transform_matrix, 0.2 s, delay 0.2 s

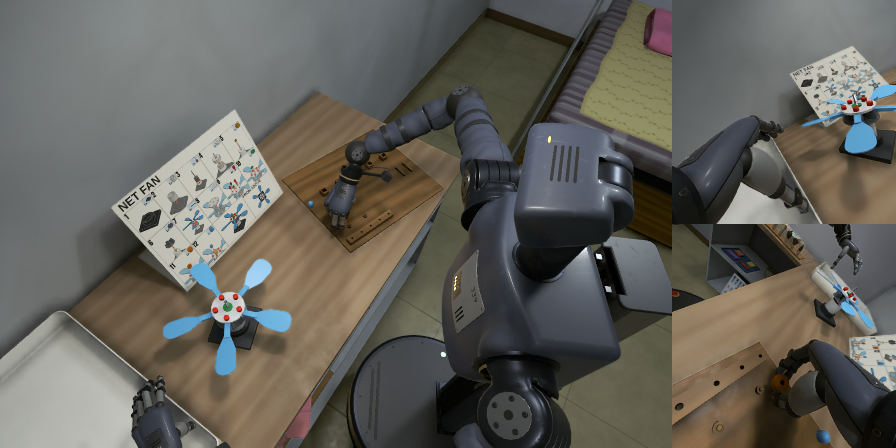R 369 -376 45, 0 0 -100, 34 94 0, 22, tips 15 28 124, 24 65 125, 6 65 125, -10 41 57, -21 41 52. L 668 212 151, 16 -54 -82, -67 55 -50, 96, tips 15 12 123, 21 -106 124, 4 -106 125, -13 -107 122, -28 -104 102. Base. Camera 358 361 1088, 2 -57 -82, -99 -11 5
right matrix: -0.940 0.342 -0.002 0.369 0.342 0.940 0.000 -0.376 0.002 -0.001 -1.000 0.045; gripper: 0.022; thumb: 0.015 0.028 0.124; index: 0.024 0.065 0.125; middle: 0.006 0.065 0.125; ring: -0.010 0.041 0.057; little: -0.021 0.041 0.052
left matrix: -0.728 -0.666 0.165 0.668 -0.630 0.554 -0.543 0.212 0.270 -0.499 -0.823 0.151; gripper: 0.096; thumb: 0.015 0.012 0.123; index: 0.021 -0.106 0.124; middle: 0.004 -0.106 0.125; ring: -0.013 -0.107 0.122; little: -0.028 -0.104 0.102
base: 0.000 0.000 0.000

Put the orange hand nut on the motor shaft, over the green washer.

right matrix: -0.959 0.282 -0.002 0.408 0.282 0.959 0.000 -0.322 0.002 -0.001 -1.000 0.089; gripper: 0.007; thumb: 0.015 0.035 0.123; index: 0.023 0.060 0.125; middle: 0.006 0.061 0.124; ring: -0.010 0.043 0.056
left matrix: -0.728 -0.666 0.165 0.668 -0.630 0.554 -0.544 0.213 0.271 -0.499 -0.823 0.151
